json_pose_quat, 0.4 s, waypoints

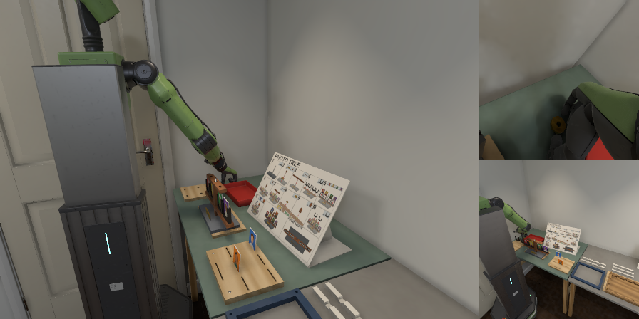R 337 -509 0, 0 1 -100, 50 -87 0, 23, tips 16 20 107, 17 73 107, 6 43 74, -10 40 66. Base. Camera -1038 -339 558, 95 -16 -28, -18 -98 -3
{"arm": {"position": [0.337, -0.509, 0.000], "rotation": [0.003, -0.966, -0.259, -0.002], "gripper": 0.023, "thumb": [0.016, 0.020, 0.107], "index": [0.017, 0.073, 0.107], "middle": [0.006, 0.043, 0.074], "ring": [-0.010, 0.040, 0.066]}, "base": [0.000, 0.000, 0.000]}

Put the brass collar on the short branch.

{"arm": {"position": [0.338, -0.509, -0.004], "rotation": [0.005, -0.966, -0.259, -0.004], "gripper": 0.021, "thumb": [0.017, 0.023, 0.107], "index": [0.016, 0.071, 0.108]}}
